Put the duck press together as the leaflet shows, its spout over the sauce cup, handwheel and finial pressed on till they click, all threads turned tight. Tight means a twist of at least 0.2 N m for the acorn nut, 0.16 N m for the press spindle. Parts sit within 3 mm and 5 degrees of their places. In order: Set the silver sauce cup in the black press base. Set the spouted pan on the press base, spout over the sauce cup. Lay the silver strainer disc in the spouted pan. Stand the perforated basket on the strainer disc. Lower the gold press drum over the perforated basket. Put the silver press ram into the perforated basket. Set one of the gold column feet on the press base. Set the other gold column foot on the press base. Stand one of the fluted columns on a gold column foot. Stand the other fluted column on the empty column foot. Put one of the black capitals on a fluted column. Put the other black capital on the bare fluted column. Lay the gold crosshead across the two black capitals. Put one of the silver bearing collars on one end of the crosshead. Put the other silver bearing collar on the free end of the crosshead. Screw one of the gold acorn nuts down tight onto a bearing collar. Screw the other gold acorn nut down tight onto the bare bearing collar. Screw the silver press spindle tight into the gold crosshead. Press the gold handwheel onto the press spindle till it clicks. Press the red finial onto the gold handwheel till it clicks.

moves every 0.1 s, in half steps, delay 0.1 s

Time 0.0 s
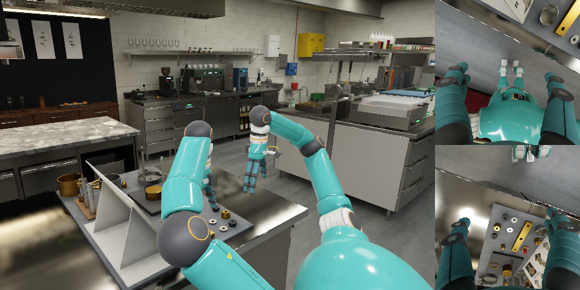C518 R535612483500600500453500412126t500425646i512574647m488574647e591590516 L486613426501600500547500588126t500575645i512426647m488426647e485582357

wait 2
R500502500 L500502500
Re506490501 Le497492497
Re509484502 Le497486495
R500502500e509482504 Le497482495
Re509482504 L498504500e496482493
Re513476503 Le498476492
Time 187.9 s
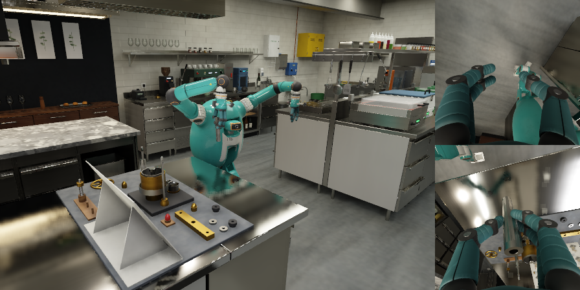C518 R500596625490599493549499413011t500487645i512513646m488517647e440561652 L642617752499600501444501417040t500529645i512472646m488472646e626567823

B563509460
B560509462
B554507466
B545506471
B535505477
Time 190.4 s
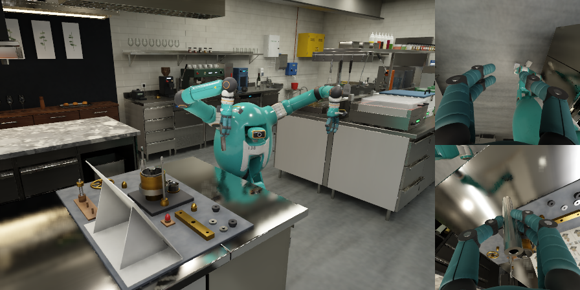C518 R505596586488599496523499403011t500487645i512513646m488517647e455561628 L676617670500600501423501436040t500529645i512472646m488472646e681567743

B564509459
B566509458
B567509458
B566509458
Rm500478490 B564509459
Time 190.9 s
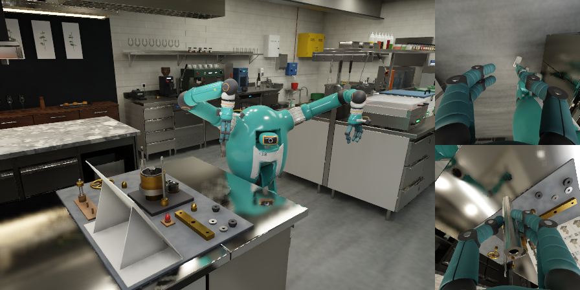C518 R504596563488599498508499400011t500487645i512513646m488517647e460561613 L686617620500600502414501449040t500529645i512472646m488472646e702567691

B560509462
B555508466
B548507470
B539506475
B530505480
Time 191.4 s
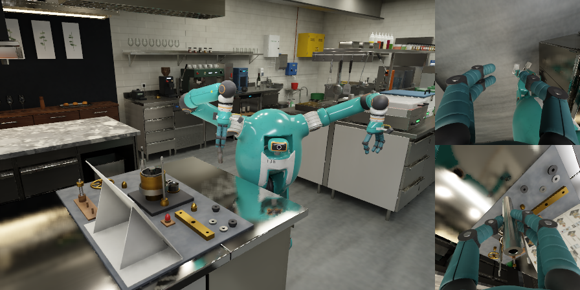C518 R500596545488599500495500400011t500487645i512513646m488517646e463561601 L688617578500600502408501460040t500529645i512472646m488472646e712567648

B520503486
B510501493
hold
hold
hold
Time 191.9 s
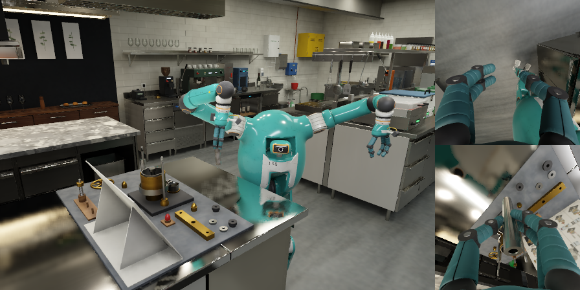C518 R499596543488599500493499400011t500487645i512513646m488517646e463561599 L687617571500600501407501462040t500529645i512472646m488472646e714567639

hold
hold
hold
hold
R498498500
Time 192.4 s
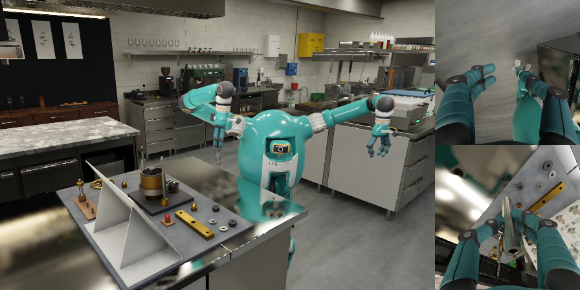C518 R499596542488599500493499400011t500487645i512513646m488517646e463561598 L687617571500600501407501462040t500529645i512472646m488472646e714567639

R489496496
R477492491
R458486487
R441482483
R421478479
